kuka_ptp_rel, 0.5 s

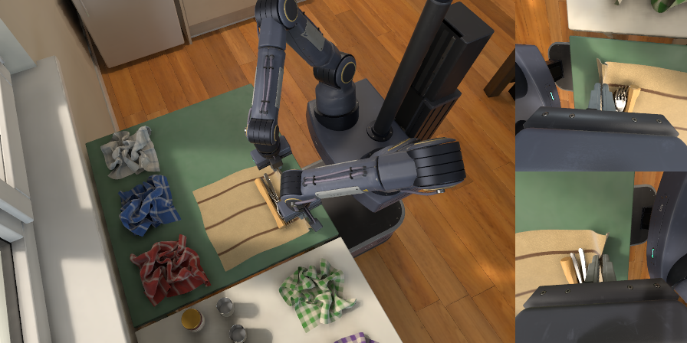R joints -17 39 20 99 -24 67 -37, 376 -7 853, -19 1 -98, -98 3 19, 7. L joints 4 25 19 108 -27 67 -61, 381 172 852, -19 1 -98, 98 -4 -19, 2. Torso joints 405. Base. Camera 651 490 1867, -19 -44 -88, -90 44 -3

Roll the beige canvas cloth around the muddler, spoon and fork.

R: PTP_REL {A1 3.26, A2 8.51, A3 0.20, A4 -15.17, A5 4.92, A6 14.18, A7 -7.22}
R: GRIP(5.4)
L: PTP_REL {A1 -0.93, A2 10.72, A3 -1.05, A4 -16.21, A5 2.83, A6 15.77, A7 -3.60}
L: GRIP(0.0)
